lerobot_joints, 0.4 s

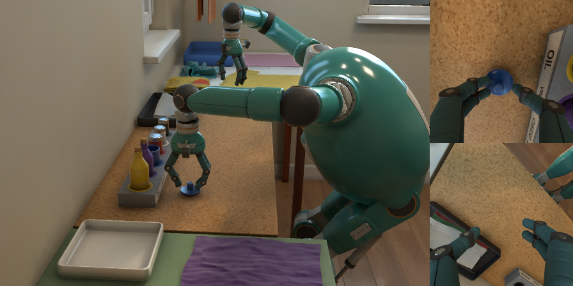R joints 127 81 -63 121 116 -102 -65, 412 -195 156, 0 0 -100, -75 66 0, 71, tips 0 -45 146, 12 43 147, -12 43 147. L joints 98 108 -67 110 -76 83 32, 449 427 33, 0 -1 -100, 100 7 0, 36, tips 0 27 145, 12 -26 146, -12 -26 146. Torso joints 319. Base. Camera 189 1698 663, 14 -92 -37, -99 -15 0
{"right_j1.pos": 127.4, "right_j2.pos": 80.6, "right_j3.pos": -63.3, "right_j4.pos": 121.2, "right_j5.pos": 115.7, "right_j6.pos": -101.9, "right_j7.pos": -65.2, "right_grip.pos": 56, "right_thumb_x.pos": 0.0, "right_thumb_y.pos": -44.9, "right_thumb_z.pos": 145.7, "right_index_x.pos": 11.5, "right_index_y.pos": 43.3, "right_index_z.pos": 146.9, "right_middle_x.pos": -11.5, "right_middle_y.pos": 43.5, "right_middle_z.pos": 146.9, "left_j1.pos": 98.3, "left_j2.pos": 108.4, "left_j3.pos": -67.5, "left_j4.pos": 110.4, "left_j5.pos": -76.2, "left_j6.pos": 82.8, "left_j7.pos": 31.7, "left_grip.pos": 29, "left_thumb_x.pos": 0.0, "left_thumb_y.pos": 27.1, "left_thumb_z.pos": 145.0, "left_index_x.pos": 11.5, "left_index_y.pos": -26.3, "left_index_z.pos": 145.9, "left_middle_x.pos": -11.5, "left_middle_y.pos": -26.1, "left_middle_z.pos": 146.1, "t1.pos": 318.6, "forward.pos": 0.0, "left.pos": 0.0, "turn_left.pos": 0.0}

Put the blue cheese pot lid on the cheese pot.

{"right_j1.pos": 127.4, "right_j2.pos": 80.6, "right_j3.pos": -63.3, "right_j4.pos": 121.2, "right_j5.pos": 115.7, "right_j6.pos": -101.9, "right_j7.pos": -65.2, "right_grip.pos": 56, "right_thumb_x.pos": 0.0, "right_thumb_y.pos": -44.7, "right_thumb_z.pos": 145.6, "right_index_x.pos": 11.5, "right_index_y.pos": 43.5, "right_index_z.pos": 146.8, "right_middle_x.pos": -11.5, "right_middle_y.pos": 43.7, "right_middle_z.pos": 146.8, "left_j1.pos": 98.3, "left_j2.pos": 108.4, "left_j3.pos": -67.5, "left_j4.pos": 110.4, "left_j5.pos": -76.2, "left_j6.pos": 82.8, "left_j7.pos": 31.7, "left_grip.pos": 22, "left_thumb_x.pos": 0.0, "left_thumb_y.pos": 22.8, "left_thumb_z.pos": 145.4, "left_index_x.pos": 11.5, "left_index_y.pos": -22.2, "left_index_z.pos": 146.4, "left_middle_x.pos": -11.5, "left_middle_y.pos": -20.8, "left_middle_z.pos": 146.9, "t1.pos": 318.6, "forward.pos": 0.0, "left.pos": 0.0, "turn_left.pos": 0.0}
